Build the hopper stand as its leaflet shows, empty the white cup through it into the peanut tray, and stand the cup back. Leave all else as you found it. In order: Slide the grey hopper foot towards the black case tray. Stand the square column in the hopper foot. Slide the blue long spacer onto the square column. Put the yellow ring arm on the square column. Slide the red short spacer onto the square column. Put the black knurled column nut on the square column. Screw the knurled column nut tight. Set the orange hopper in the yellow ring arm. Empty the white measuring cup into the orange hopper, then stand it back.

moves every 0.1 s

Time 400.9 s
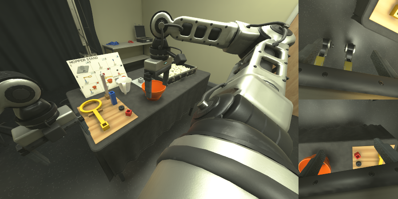C538 R507558339500600500439500421110e578514328 L433582293500600500561500580110e401531228

hold
L497500493500498500500
L493500483500495500500
L488500469500490500500
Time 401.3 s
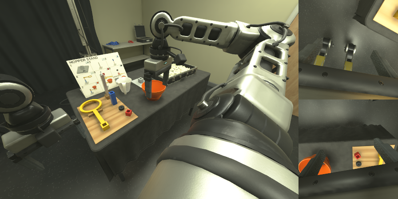C538 R507558339500600500439500421110e578514328 L431582288500600500556500583110e399531225

L484501457500486500500
L482501450500484500500
L481501447500484500500
L480500446499483500500e486497443
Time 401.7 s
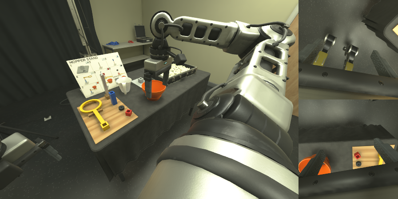C538 R507558339500600500439500421110e578514328 L423582266500600501536499593110e390532205

L480500445499483499500
L481500446499483499500
L482500445499483500500
L481499445499483500500
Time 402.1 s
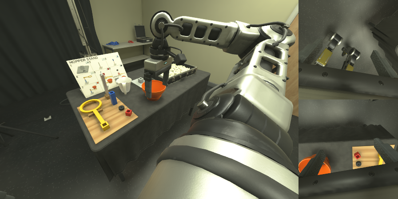C538 R507558339500600500439500421110e578514328 L415582243500600500511500599110e388532179

L481499446499483500500
L481500447499483500500
L481500449500484500500
L484500457500487500500
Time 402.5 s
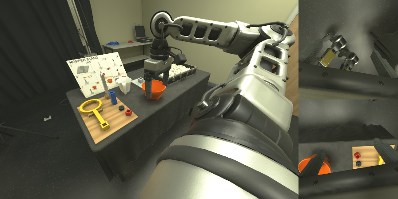C538 R507558339500600500439500421110e578514329 L407582221500600501487499599110e396533152

L488500469499491500500
L493500483499495500500
L497500493
hold
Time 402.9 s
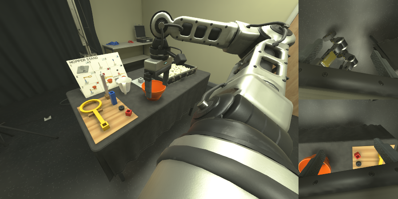C538 R507558339500600500439500421110e578514329 L404582215500600500481500598110e402534142

hold
hold
R500498500 L500498500
R500493500e500493500 L500493500e500490501
R500486500e500485500 L500485501e500482501
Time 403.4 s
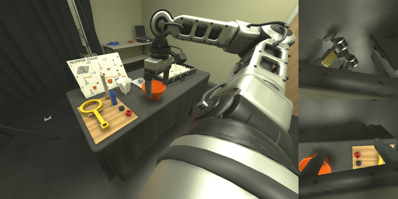C538 R507557339500600500439500421110e578515328 L404582215500600500481500598110e402534143

R500479500e500479500 L500479501e499479501
R500474500e499478500 L500475500e500479501
R500476500e499479500 L500476499e500480500
R500479500e500480500 L500479500e500480500
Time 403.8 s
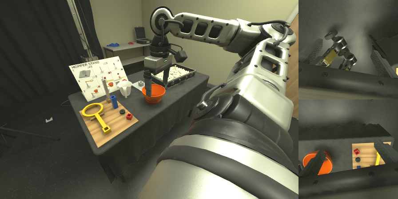C538 R507556339500600500439500421110e577515328 L404580215500600500481500598110e402534143

R500481500e500480500 L500481500e500480500
R500480500e500481500 L500480500e500480500
R500482500e500482500 L500482500e500481500
R500482500e500482500 L500482500e500482500
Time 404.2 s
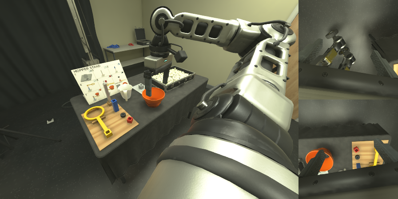C538 R507556340500600500439500421110e577514328 L404580215500600500481500598110e402533143

R500482500e500482500 L500482500e500482500
R500482500e500482500 L500482500e500482500
R500483500e500482500 L500483500e500482500
R500483500e500482500 L500483500e500482500
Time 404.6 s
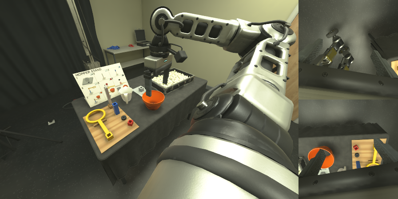C538 R507556340500600500439500421110e577514328 L404580215500600500481500598110e402533143

R500484500e500482500 L500484500e500482500
R500489500e501484500 L500489500e500484500
hold
hold
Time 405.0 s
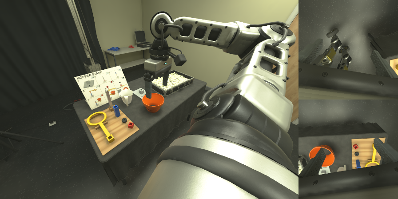C538 R507558340500600500439500421110e578514328 L404582215500600500481500598110e402533143

hold
hold
hold
B500500499
B500500495
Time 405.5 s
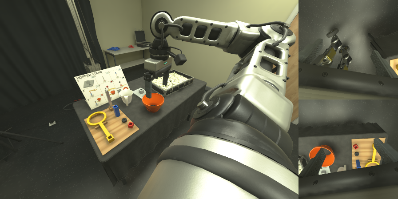C538 R507558340500600500439500421110e577514329 L404582215500600500481500598110e402533143

B500500487
B500500478
B500500469
R501500500 L500499501 B500500461
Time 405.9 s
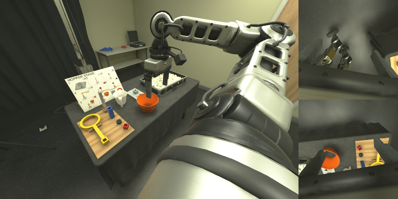C538 R507558340500600500439500421110e576514329 L404582215500600500481500598110e403533141

B500500454
B500500447
B500500441
B500500435
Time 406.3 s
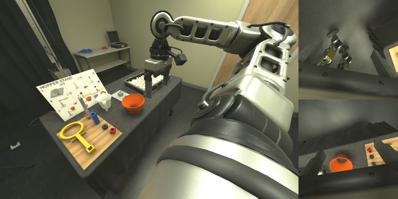C538 R507558339500600500439500421110e575514330 L404582215500600500481500598110e404533140

B500500430
R501500500 L500500501 B500500425
B500500422
B500500419
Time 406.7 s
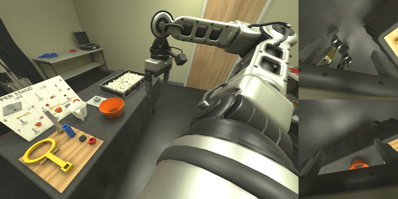C538 R507558339500600500439500421110e575514330 L404582215500600500481500598110e404533140

B500500418
B500500416
B500500416
B500500417
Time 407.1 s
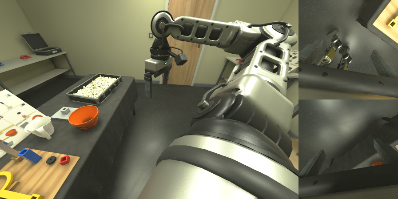C538 R507558339500600500439500421110e575514330 L404582215500600500481500598110e404533140

B500500419
B500500422
B500500425
B500500429
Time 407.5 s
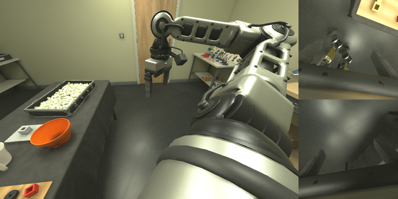C538 R507558339500600500439500421110e575514330 L404582215500600500481500598110e404533140

B500500434
B500500440
L500500499 B500500446
B500500453
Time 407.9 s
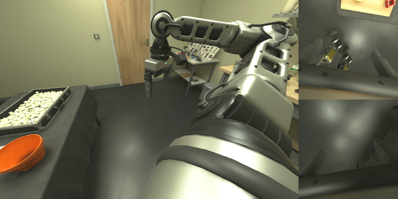C538 R507558339500600500439500421110e576514329 L404582215500600500481500598110e403533141

B500500461
R499500500 B500500469
B500500477
B500500485
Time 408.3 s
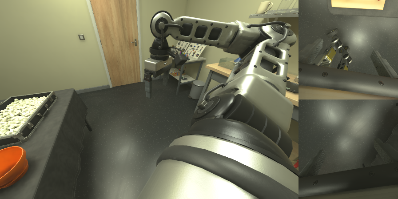C538 R507558339500600500439500421110e577514329 L404582215500600500481500598110e402533142

R499499500 L500500499 B500500493
B505500495
B515500490
B527500482
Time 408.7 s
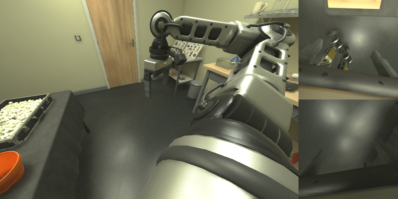C538 R507557340500600500439500421110e577514329 L404582215500600500481500598110e404533142

B538499475
R499501501 B547498469
B554498463
R500501501 B560498459
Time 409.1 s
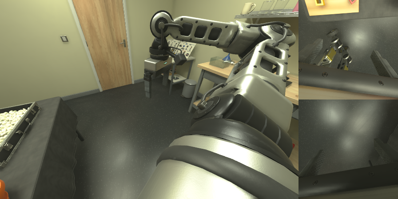C538 R507558339500600500439500421110e578514328 L404582215500600500481500598110e406533139

B565498456
B567497455
L500500501 B567497455
R501500500 B564497457
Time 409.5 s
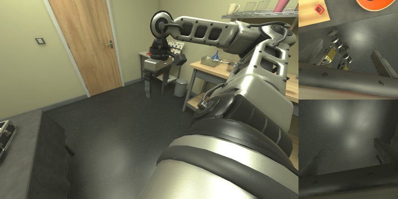C538 R507558339500600500439500421110e579514327 L404582215500600500481500598110e406533139

B560498459
B554498463
B547499468
B537499475
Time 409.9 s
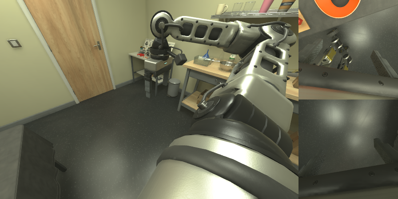C538 R507558339500600500439500421110e579514327 L404582215500600500481500598110e405533140

B527499482
R501499499 B515500490
hold
B500500504
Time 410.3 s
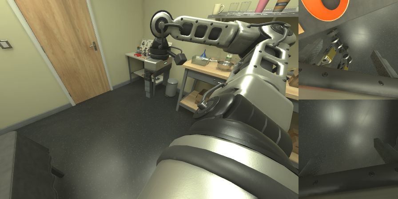C538 R507558339500600500439500421110e578514328 L404582215500600500481500598110e402533143

B499500511
B500500517
B501500522
R499500500 L500500499500499500500 B501500528
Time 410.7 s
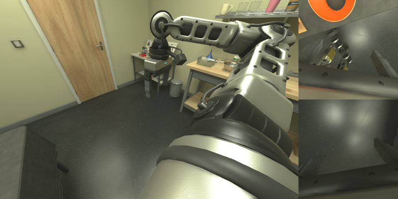C538 R507558339500600500439500421110e579514328 L404582215500600500481500598110e401533144

L500500499 B500500533
B500500539
B500500545
R499500500 B500500550
